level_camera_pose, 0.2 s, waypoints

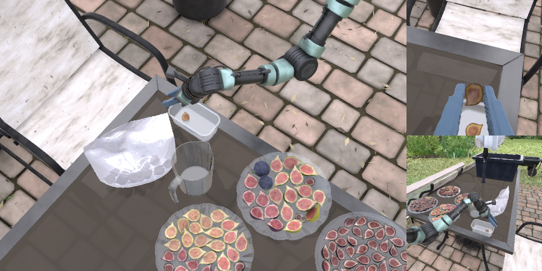R -167 1346 850, -55 79 28, 46 0 89, 25. Camera 1442, -4 88 47, 100 5 0
R458836463445579528546500589025

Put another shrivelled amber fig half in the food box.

R469835456445577534552500585023
